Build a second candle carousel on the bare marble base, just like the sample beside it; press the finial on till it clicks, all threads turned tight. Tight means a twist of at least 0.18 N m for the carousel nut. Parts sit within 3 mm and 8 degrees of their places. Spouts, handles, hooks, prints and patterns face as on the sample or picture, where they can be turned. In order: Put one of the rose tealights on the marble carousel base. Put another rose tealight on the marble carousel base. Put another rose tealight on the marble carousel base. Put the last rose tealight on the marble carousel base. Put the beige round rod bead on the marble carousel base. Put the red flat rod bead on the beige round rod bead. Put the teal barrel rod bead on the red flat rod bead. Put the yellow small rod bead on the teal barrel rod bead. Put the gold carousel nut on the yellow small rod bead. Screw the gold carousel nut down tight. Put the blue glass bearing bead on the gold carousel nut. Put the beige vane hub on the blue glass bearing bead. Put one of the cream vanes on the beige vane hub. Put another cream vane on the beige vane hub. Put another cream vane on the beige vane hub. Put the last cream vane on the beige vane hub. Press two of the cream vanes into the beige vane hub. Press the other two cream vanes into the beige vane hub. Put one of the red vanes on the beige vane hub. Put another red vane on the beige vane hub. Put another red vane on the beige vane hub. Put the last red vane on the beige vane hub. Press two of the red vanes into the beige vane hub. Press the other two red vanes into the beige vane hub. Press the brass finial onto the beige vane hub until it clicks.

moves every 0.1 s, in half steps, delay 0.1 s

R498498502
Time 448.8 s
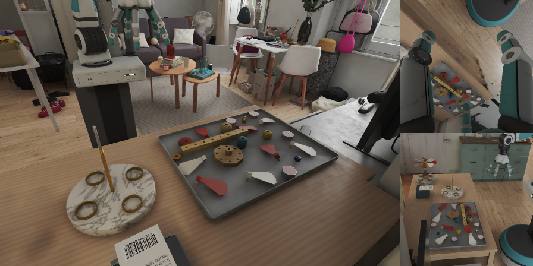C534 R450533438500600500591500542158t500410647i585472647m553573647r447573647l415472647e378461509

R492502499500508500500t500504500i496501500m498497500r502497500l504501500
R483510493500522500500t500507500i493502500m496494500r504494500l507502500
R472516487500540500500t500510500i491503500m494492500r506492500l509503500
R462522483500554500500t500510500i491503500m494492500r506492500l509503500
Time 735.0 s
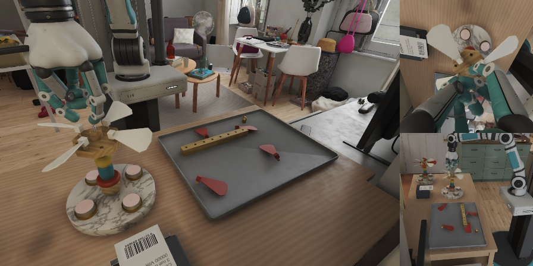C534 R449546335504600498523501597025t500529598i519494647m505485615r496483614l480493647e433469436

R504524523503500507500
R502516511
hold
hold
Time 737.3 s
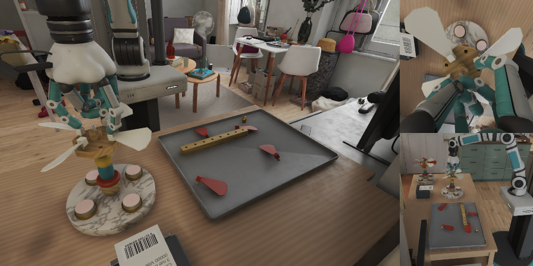C534 R449553339499600499520501598026t500529598i535489645m505485615r496483614l464489646e434468437

R500534500503500505500i506497504l497498503
R498534502503500496500i507497505l494497505
R495530503502500488500i507496505l492495505
R497514504503500494500i507495505l488494505
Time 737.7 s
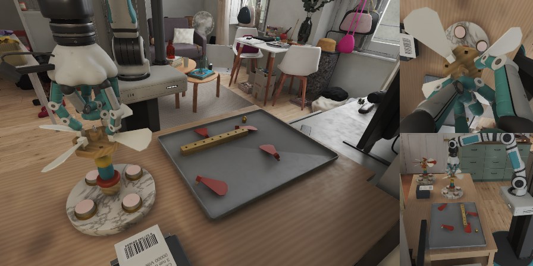C534 R450554339500600498520502598025t500529598i536489646m505485615r496483614l468490645e434469437

R500498502506500503500i509494504l484493505
R502490498i510495503l482493504
R500484498502504500500i509498500l486496501
R500482500500518500500i500502497l500501498
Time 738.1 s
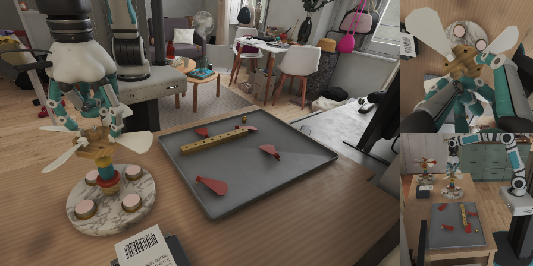C534 R450552339500600500521500598026t500529598i544484650m505485615r496483614l450482650e434469438

R502486502500536500500i494504497l510505497
R504492501500566500500i493503498l512505498
R507496497500592500500i495502499l509503498
R507498495500600500500l505502499
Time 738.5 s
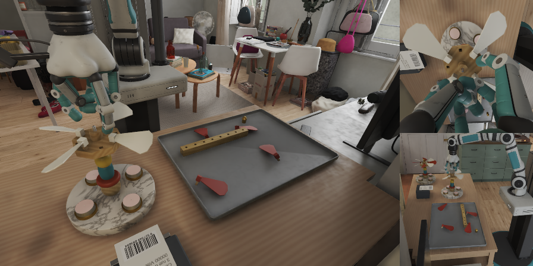C534 R451550339499600500556500583025t500529598i539487647m505485615r496483614l460487648e434469437

R505498493500600500500
R503498492500602500500
R501500492500602500500
R501500492500586500500
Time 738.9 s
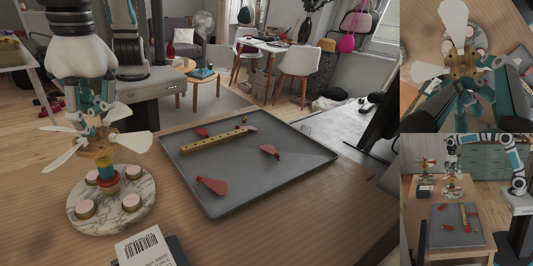C534 R452550337500600501598500521026t500529598i537488647m505485615r496483614l463488647e435470435

R499498494500566500500
R498498498498538500500
hold
R497498504500502500500
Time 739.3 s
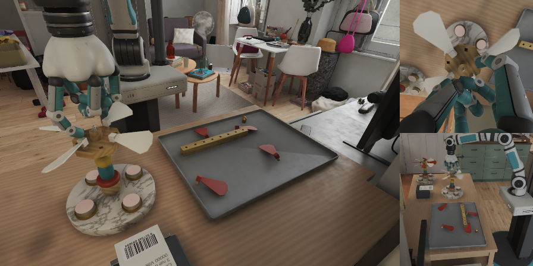C534 R452550335500600500598500479026t500529598i537488647m505485615r496483614l463488647e435470434

hold
hold
R500504502
R500508502
R500512500500498500500
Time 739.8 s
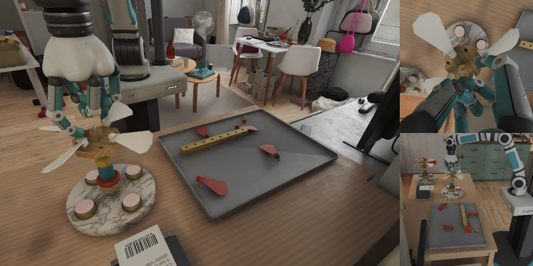C534 R452551336500600501598500479026t500529598i537488647m505485615r496483614l463488647e435470434

R500514500
R500522502i500501500l500499500
R500530502i502502501l498499501
R498534500504500499500i504502502l496498502
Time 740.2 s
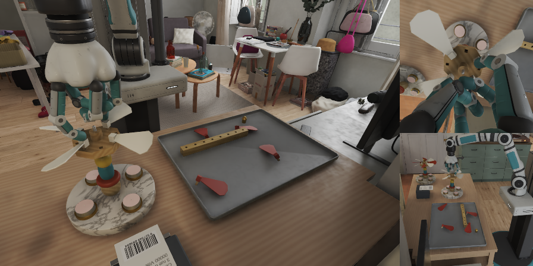C534 R452553335500600500598500480026t500529598i535488646m505485615r496483614l465489646e435470434

R498540500509500497500i506502504l493498503
R500542500500500498500l491497504
R502534502490500500500i506500505l491496504
R501518504i505498505l490497505
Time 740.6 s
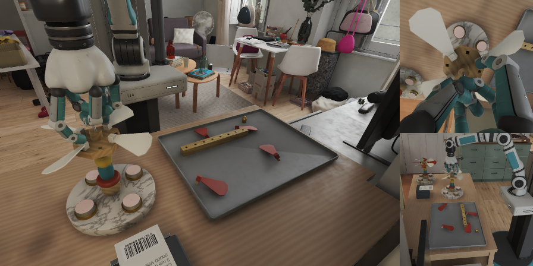C534 R452554335500600501598500480025t500529598i537490646m505485615r496483614l465488645e435471432

R500500500504500499500i506497505l490498505
R498490498i510495505l491499504
R498486498i510494501l495501501
R498486502i505496498l503502498
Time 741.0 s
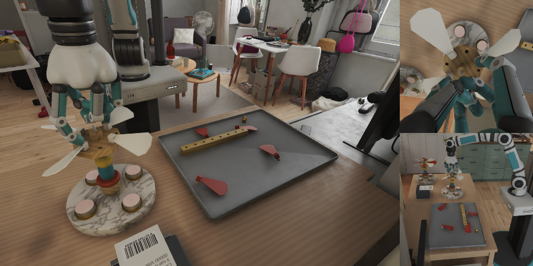C534 R452553335499600501598501480026t500529598i539488650m505485615r496483614l457486650e435471434

Ri497501497l507502497
Ri494503498
Ri495503499l504500499
R500496502i496502499l502500499
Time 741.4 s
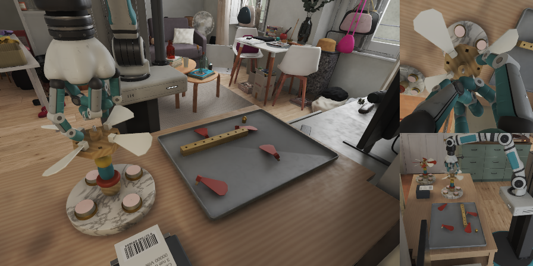C534 R452551335500600500598500480025t500529598i540486648m505485615r496483614l461488648e435470434

R501480504500504498500
R507462509498508498500
R520460528498514498500
R538470549497520495500
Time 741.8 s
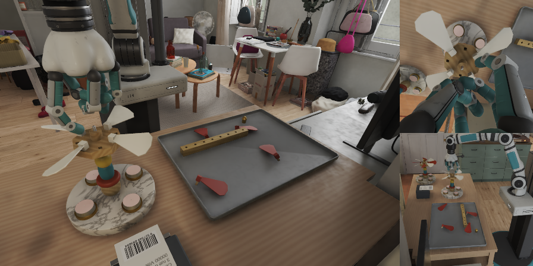C534 R453547336501600500597499477026t500529598i537488647m505485615r496483614l463488647e435469436

R554488566495526495500
R564506578495530495500
R568524580497532493500
R566534580497532491500
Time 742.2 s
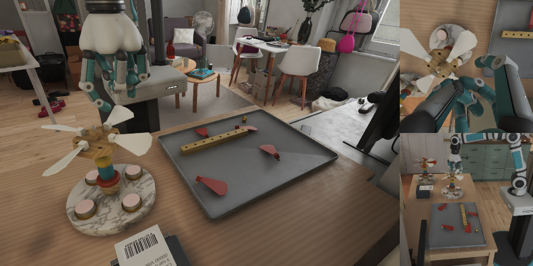C534 R464544349503600496591495459025t500529598i537488647m505485615r496483614l463488647e435465449

R564542578497532491500
R562548575497532491500
R559552571497532491500
R557556570498532489500
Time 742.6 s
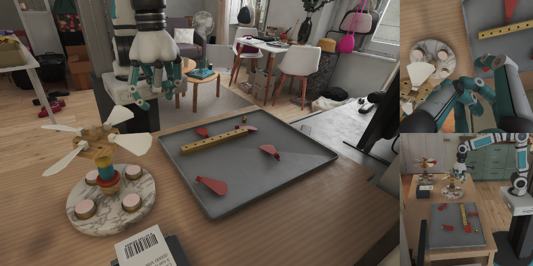C534 R479554366508599492578489438026t500529598i537488647m505485615r496483614l463488647e434462460

R557560569500530490500
R556562566500530490500
R554566564498532489500
R552568562498532489500
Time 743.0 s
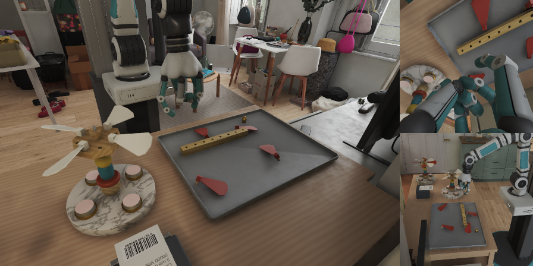C534 R494569383512598488557483420025t500529598i537488647m505485615r496483614l463488647e434461465

R551572557500530488500
R546576552500530488500
R532568540502526490500
R518554523501518492500
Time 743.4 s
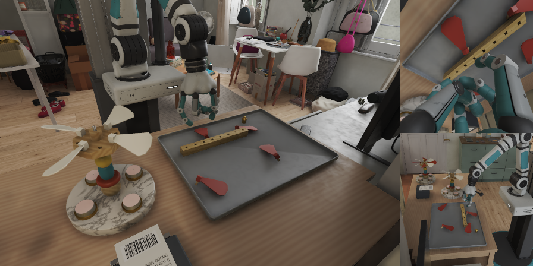C534 R505586395516597483536478409026t500529598i537488647m505485615r496483614l463488647e439462462

R508532512501510494500
R501512504
hold
hold
